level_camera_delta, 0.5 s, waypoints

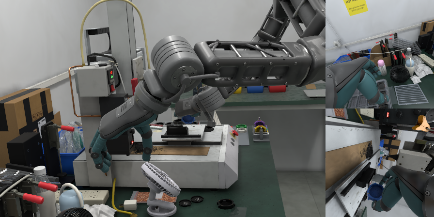R 70 388 1446, 17 45 88, -98 0 19, 33, tips 15 15 124, 15 81 125, 6 45 63, -10 43 56. L -89 261 698, -1 94 33, 100 0 2, 60, tips 15 -9 125, 21 -84 125, 5 -84 125, -13 -85 122. Base. Camera 629, -2 24 97, 100 7 0

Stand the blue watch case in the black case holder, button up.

R498504502500500500484t500512499i502488499m500499500r500499500 L500501501500500500501t500500500i500500500m500500500r500500500 B500499500
